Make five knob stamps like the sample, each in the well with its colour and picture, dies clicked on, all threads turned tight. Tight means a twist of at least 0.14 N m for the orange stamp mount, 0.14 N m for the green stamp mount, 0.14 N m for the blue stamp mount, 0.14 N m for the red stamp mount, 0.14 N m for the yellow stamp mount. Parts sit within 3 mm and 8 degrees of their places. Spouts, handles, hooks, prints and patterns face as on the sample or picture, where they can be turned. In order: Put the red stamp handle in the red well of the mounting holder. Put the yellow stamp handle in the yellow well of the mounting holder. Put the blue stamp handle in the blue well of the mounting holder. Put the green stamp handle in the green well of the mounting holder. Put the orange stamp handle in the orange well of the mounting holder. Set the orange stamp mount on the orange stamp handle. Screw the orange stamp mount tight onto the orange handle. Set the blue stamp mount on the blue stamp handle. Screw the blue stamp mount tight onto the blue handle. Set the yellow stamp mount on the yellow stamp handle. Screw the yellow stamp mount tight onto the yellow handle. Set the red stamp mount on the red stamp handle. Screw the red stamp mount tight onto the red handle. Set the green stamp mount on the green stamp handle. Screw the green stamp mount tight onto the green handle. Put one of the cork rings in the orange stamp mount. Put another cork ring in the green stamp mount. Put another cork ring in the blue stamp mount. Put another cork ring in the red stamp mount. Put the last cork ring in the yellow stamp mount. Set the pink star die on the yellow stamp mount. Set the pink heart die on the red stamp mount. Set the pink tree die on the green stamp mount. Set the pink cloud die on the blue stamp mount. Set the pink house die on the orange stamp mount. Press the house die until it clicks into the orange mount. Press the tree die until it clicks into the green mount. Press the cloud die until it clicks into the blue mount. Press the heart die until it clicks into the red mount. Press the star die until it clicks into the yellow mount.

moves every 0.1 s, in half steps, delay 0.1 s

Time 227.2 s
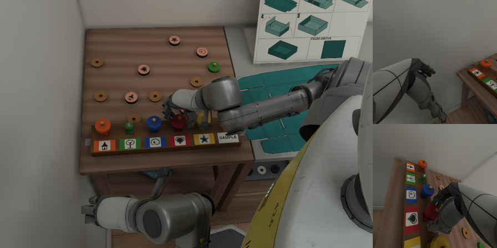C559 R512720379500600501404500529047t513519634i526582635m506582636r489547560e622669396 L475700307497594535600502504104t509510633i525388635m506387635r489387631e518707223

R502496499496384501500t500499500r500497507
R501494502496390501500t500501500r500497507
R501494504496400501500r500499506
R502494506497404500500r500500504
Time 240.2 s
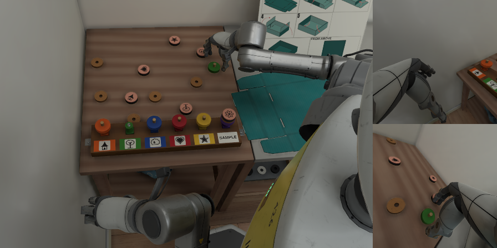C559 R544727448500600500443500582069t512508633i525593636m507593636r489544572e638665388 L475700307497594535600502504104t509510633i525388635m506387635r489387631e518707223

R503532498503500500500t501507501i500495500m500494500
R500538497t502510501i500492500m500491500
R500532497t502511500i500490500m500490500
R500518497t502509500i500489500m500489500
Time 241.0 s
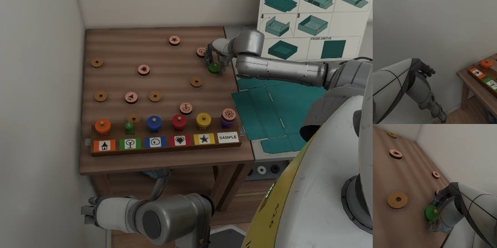C559 R545735448500600501443499582043t513519635i525578636m507578636r489544572e636670385 L475700306497594535600502504104t509510633i525388635m506387635r489387631e518707223

R499480496501498502500t500504499m500498499
R488470484501484502500t501508498i500496499m500495498r500500498
R475466469500470500500t501514497i499493498m500493497r500500497
R459468451500462500500t501515497i499492498m500492498r500500497e503456536
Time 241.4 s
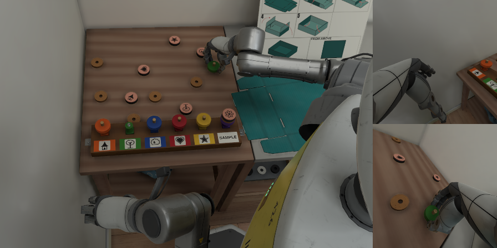C559 R542730445500600501435499576039t514521634i526576635m507576635r489544570e637665388 L475700307497594535600502504104t509510633i525388635m506387635r489387631e518707223

R444470439500462500500t501515497r500500497e493464536
R437474433500462500500t501515497r500500497
R435474431500460500500t501515498r500500497
R438476432498460501500t501515498r500501497
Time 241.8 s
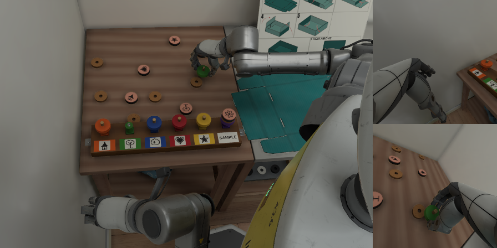C559 R531726435500600502419499558038t514521634i525576635m507576635r489544567e636661393 L475700307497594535600502504104t509510633i525388635m506387635r489387631e518707223

R438476432498460501500t501515498r500501497
R437476430500460500500t501515497r500501497
R437476430499460498500t501515497r500501497
R437476430497462500500t501515497
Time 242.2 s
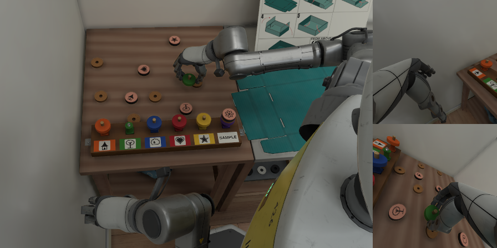C559 R518721421500600502406499533038t514521634i525576635m507576635r489545563e630657400 L475700307497594535600502504104t509510633i525388635m506387635r489387631e518707223

R437474430498462501500t501515497r500501498
R437476430498460501500t500515497r500501499
R437476430498460501500t500515497
R437476433499460498500t500515497
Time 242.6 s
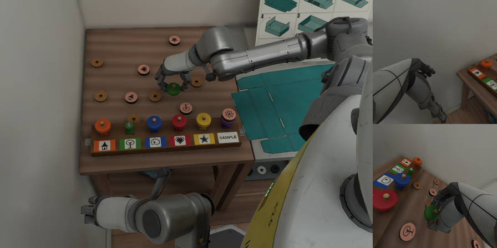C559 R505717407499600501400499506038t514521634i525576635m507576635r489546561e619655407 L475700307497594535600502504104t509510633i525388635m506387635r489387631e518707223

R435476431499460498500t500515497
R435474431500462500500t500515497
R437476430498462501500t500515497
R437476430498460501500t500515497
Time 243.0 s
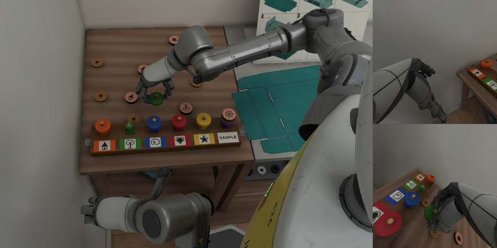C559 R490712392500600501403500475038t514521634i525576635m507576635r489546560e600654414 L475700307497594535600502504104t509510633i525388635m506387635r489387631e518707223

R438478432498460501500t500515497
R441480435499462498500t500515497
R449486441499462498500t500515497
R458492454498462501500t500515497
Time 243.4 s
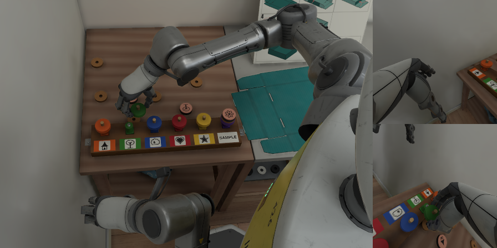C559 R479709380500600501412501452038t514522634i525576635m507576635r489546560e587654416 L475700307497594535600502504104t509510633i525388635m506387635r489387631e518707223

R472498468498464501500t500515497
R486500483500476500500t500515497
Rt500515497
Rt500515497
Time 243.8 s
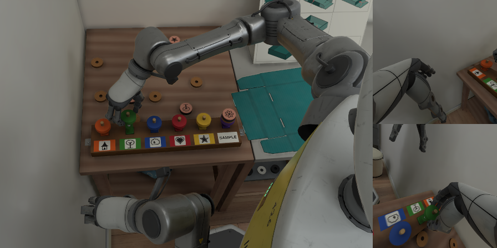C559 R474709375500600501424500435038t514522634i525576635m507576635r489546560e575652417 L475700307497594535600502504104t509510633i525388635m506387635r489387631e518707223

Rt500515497
R500502497t500515497
R500520497t500515497
R499538496t500515497
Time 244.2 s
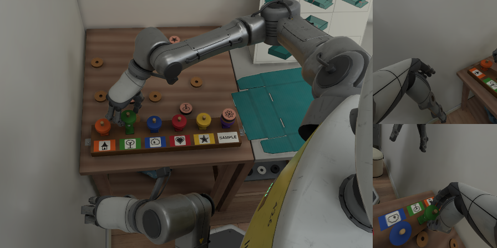C559 R474710375500600500424500435038t514522634i525576635m507576635r489546560e575652417 L475700307497594535600502504104t509510633i525388635m506387635r489387631e518707223

R500538497t500515497
R500526497t500515497
R500516497t500515497
R502514496t500515497
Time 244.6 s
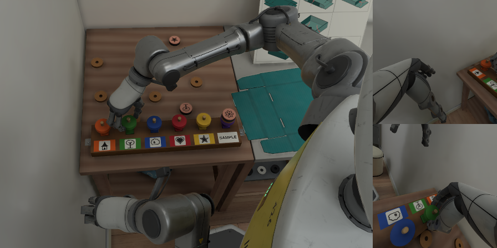C559 R474717375500600500424500435038t514522634i525576635m507576635r489546560e575656415 L475700307497594535600502504104t509510633i525388635m506387635r489387631e518707223

Rt500515497
R500502497t500515497
Rt499514497
Rt499514497
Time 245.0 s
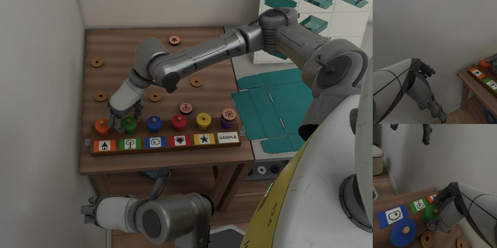C559 R474718375500600500424500435038t514522634i525576635m507576635r489546560e575657414 L475700307497594535600502504104t509510633i525388635m506387635r489387631e518707223

R503500498500506500500t500517496i499492498m500491497
R503502498500540500500t500521495i499490498m500490496
R506502498500576500500t500522495e547578453
R505502496500596500500t500522495m499490497
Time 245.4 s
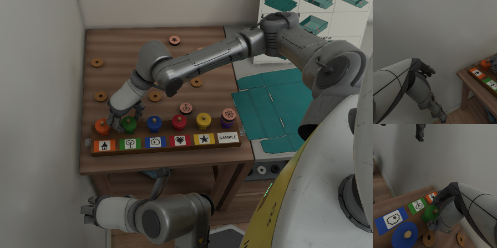C559 R474718375500600500410500456038t514522634i526576635m507575635r489546560e580663411 L475700307497594535600502504104t509510633i525388635m506387635r489387631e518707223

R505502496501602502500t500521495i499490498
R502502496501602502500t500521495
R502502496501602502500t500521495
R502502496500602500500t500521495
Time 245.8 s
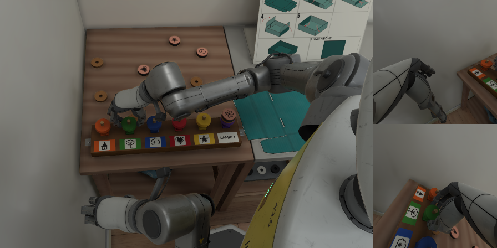C559 R474718375499600499403500526037t514522634i526576635m506576635r489546560e583685391 L475700307497594535600502504104t509510633i525388635m506387635r489387631e518707223

R502502496502602499500t500521495
R500502497502602499500t500521496m500489497
R499502496503596498500t500521496
R501502494503572498500t499521496e439524429
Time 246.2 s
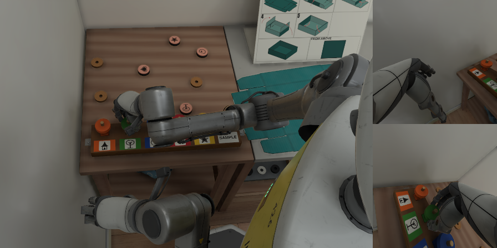C559 R474719375499600499443500582037t514522634i526576635m506576635r489546560e571698369 L475700307497594535600502504104t509510633i525388635m506387635r489387631e518707223

R501502494502546499500t499521495
R500502497502522499500t499521495
R502502499t499521495
Rt499521495
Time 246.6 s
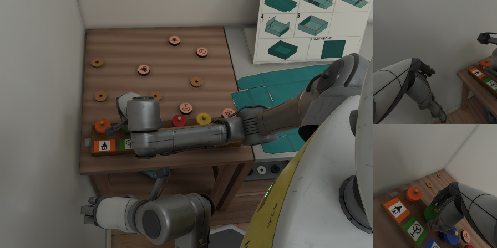C559 R474718375499600500462499592037t514522634i526576635m506576635r489546560e566699364 L475700307497594535600502504104t509510633i525388635m506387635r489387631e518707223

Rt499521495
Rt499516497i499492499m500492498
R500502497500498500500t500505499i500497499m500497499
R500502497500488500500t500499500i500501500m500501500
R502502499500454500500
R503502500499420498500t500499500i500501500e563472583
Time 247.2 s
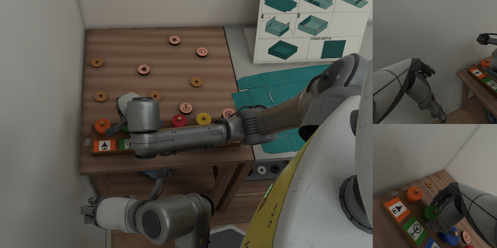C559 R474719374500600501459499591039t514521634i526577635m506577635r489546560e566699365 L475700306497594535600502504104t509510633i525388635m506387635r489387631e518707223

R506498501500400500500m500501500
R504496499498396501500t500497500i500502500m500503500
R503496498498396501500t499496500i500505500m500506500r500499503e555422615
R502496499498396501500t500498500m500505500r500498506
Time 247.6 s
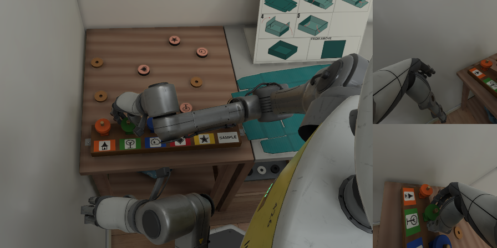C559 R474719374500600501413500549043t514520634i526579635m506579635r489546560e579691383 L475700307497594535600502504104t509510633i525388635m506387635r489387631e518707223

R503496500497396500500r500497507
R501494502496396501500r500498507
R501494502496396501500i499500500
R501494502497396500500r500500503e446388573
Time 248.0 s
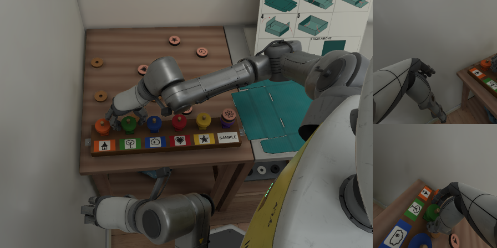C559 R475720374501600501403501477050t513518634i526583635m506583635r489543568e582671405 L475700307497594535600502504104t509510633i525388635m506387635r489387631e518707223

R500494503497398500500
R498494501497398500500
R497492500497396500500e408460506
R499492498497396500500
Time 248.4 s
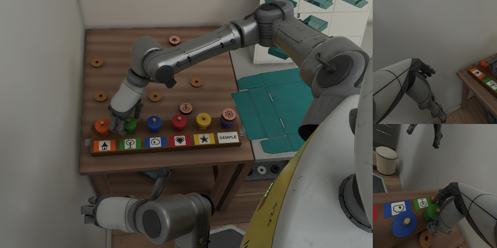C559 R475720375500600501451501413050t513518634i525583635m506584635r489543571e565650417 L475700307497594535600502504104t509510633i525388635m506387635r489387631e518707223

R499494496499396498500
R499494496499394498500
R498496497500394497500
R499496498500402497500
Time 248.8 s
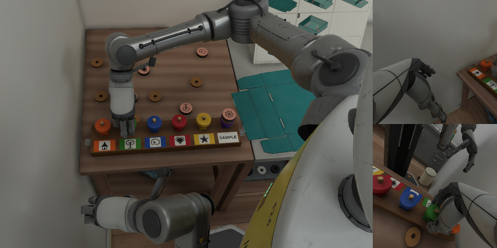C559 R475719375499600500523500403050t513518634i525583635m506584635r489543571e546648412 L475700307497594535600502504104t509510633i525388635m506387635r489387631e518707223

R499494498500436497500
R500494497502474499500
hold
hold
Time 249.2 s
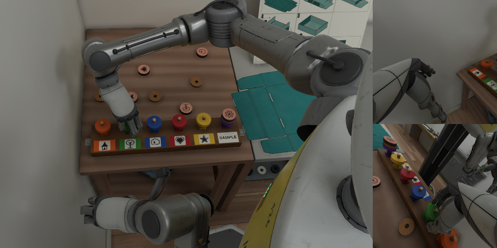C559 R474719375500600500557500418050t513518634i525583635m506584635r489543571e539647409 L475700307497594535600502504104t509510633i525388635m506387635r489387631e518707223

R499498498500504500500t500502500i500499500m500499500
R499498498500506500500t501505500i500495500m500495500
R502498499500506500500
R503498498500514500500t501505500i500495500m500495500
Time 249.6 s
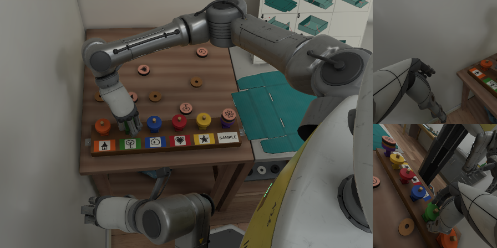C559 R474719375500600500555500416046t513520634i525582635m506582635r489543571e539648409 L475700307497594535600502504104t509510633i525388635m506387635r489387631e518707223

R503500498500550500500t500501500i500496500m500496500e536502517
R503500498500586500500t500507499m500497499r500500499
R504498499501606502500t501516497i499494499m500495498r500500497
R504498499501612502500t502522495i499492498m500492497
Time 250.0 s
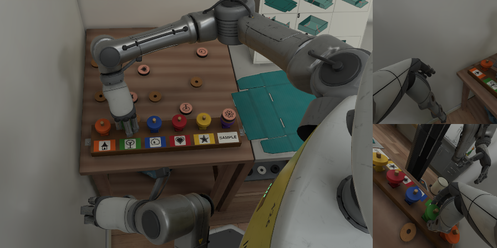C559 R474719375501600500516500401040t514522634i526578636m506578635r489543570e552649414 L475700307497594535600502504104t509510633i525388635m506387635r489387631e518707223

R503498498500614503500t501521495i499491498r500500497
R502498499500614503500t501521495i499488497m500489497r500500497
R503498498500612503500t501521495r500500497
R502498496500612503500t501521495r500501497
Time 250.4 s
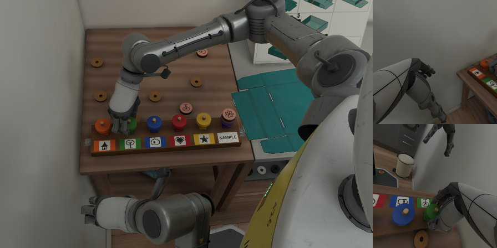C559 R474719375501600501448501415037t514524634i526578635m507578635r489543567e567651417 L475700307497594535600502504104t509510633i525388635m506387635r489387631e518707223

R502498493500612503500t501521495r500501497e575598446
R501498494500612503500t501521495r500501497
R501498494502614503500t501521495r500501497
R499498496504614502500t501521495
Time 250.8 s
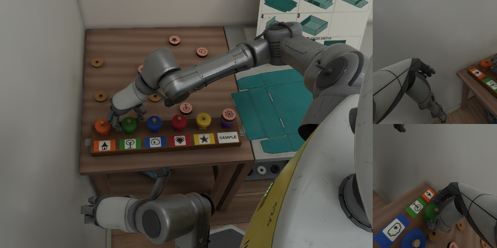C559 R475719375501600499401501486037t514524634i526577635m507577635r489545562e583674403 L475700307497594535600502504104t509510633i525388635m506387635r489387631e519707223

R500498497504614502500t501521495r500501498
R500498497503614500500t501521495r500502499
R499498496503614500500t501521495
R499498496503608500500t501521495
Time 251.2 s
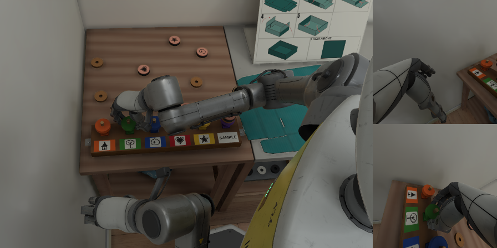C559 R474719375499600499421500562037t514524634i526577635m507577635r489546560e575693378 L475700307497594535600502504104t509510633i525388635m506387635r489387631e518707223

R501498494504580499500t501521495e432532421
R501498494503550498500t501522495
R500498497502522499500t501521495
Rt501521495
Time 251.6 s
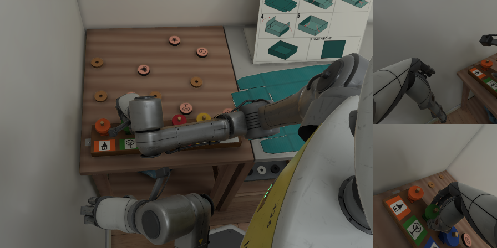C559 R474719374499600500461500592037t514524634i526577635m507577635r489547560e566698367 L475700307497594535600502504104t509510633i525388635m506387635r489387631e518707223

Rt501521495
Rt501521495
Rt501516496i499492498m500493498
R502498499500498500500t500506499i500497499m500497499
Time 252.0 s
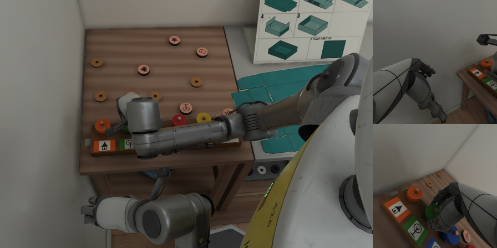C559 R474719374499600500461500592037t514524634i526577635m507577635r489547560e566698367 L475700307497594535600502504104t509510633i525388635m506387635r489387631e518707223

R502498499500490500500t500499500i500501500m500501500
R502498499500456500500
R502498499500420500500i500501500m500501500e560468583
R504498499500400500500t500499500i500501500m500501500
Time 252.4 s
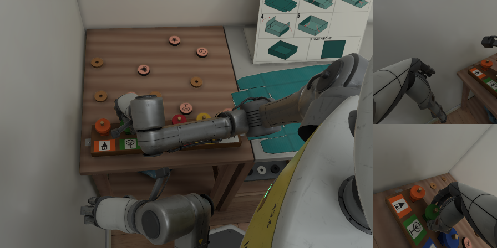C559 R474719374500600500443500582041t514522634i526579635m507579635r489547560e569697370 L475700306497594535600502504104t509510633i525388635m506387635r489387631e518707223

R504498499500396500500t500497500i500503500m500503500
R504498499498394501500t499496500i500504500m500504500
R503496500498394501500i500503500m500503500e535402612
R502496499497396500500i500501500m500501500r500498503
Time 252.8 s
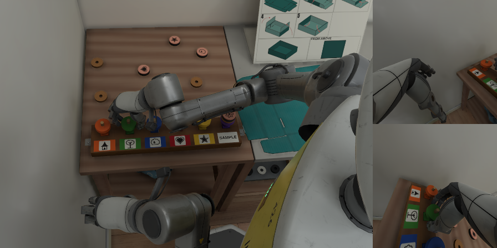C559 R475720374500600501403500523048t513519634i526583635m507583635r489547560e581685391 L475700307497594535600502504104t509510633i525388635m506387635r489387631e518707223

R502496499497398500500r500499505
R503496500496396501500r500499506
R501496502496396501500r500499506
R500494503497398500500t500501500r500499505e426402548
